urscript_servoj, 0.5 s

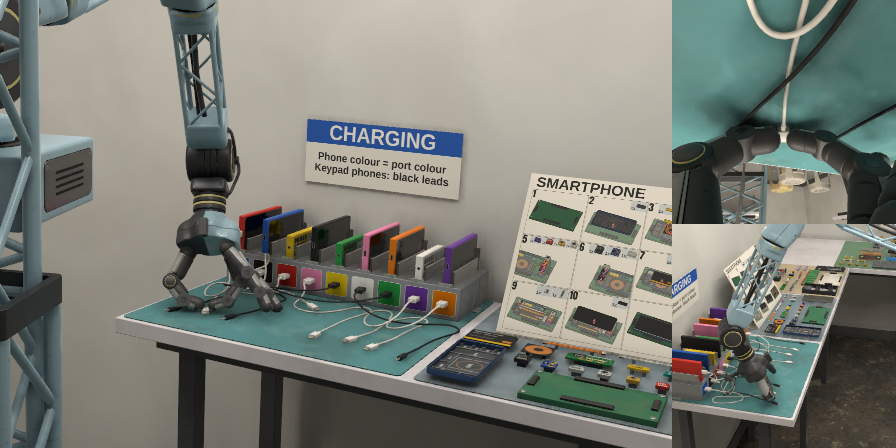R joints 14 63 5 92 -20 51 91, 628 -153 7, -43 -10 -90, 9 -99 7, 5, tips 0 -16 158, 30 121 160, 0 13 160, -30 109 169. Torso joints 644. Camera -938 -542 495, 97 10 -20, 12 -99 5
servoj([0.2479, 1.0952, 0.0951, 1.6086, -0.3427, 0.8981, 1.5866])
rq_move(246)
set_thumb([0.000, -0.016, 0.158])
set_index([0.030, 0.121, 0.160])
set_middle([0.000, 0.013, 0.160])
set_ring([-0.030, 0.109, 0.169])
set_torso([0.644])

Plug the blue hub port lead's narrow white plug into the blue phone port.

servoj([0.2461, 1.0923, 0.0988, 1.5751, -0.3262, 0.9928, 1.5634])
rq_move(255)
set_thumb([0.000, -0.010, 0.154])
set_index([0.030, 0.108, 0.169])
set_middle([0.000, 0.004, 0.155])
set_ring([-0.030, 0.098, 0.175])
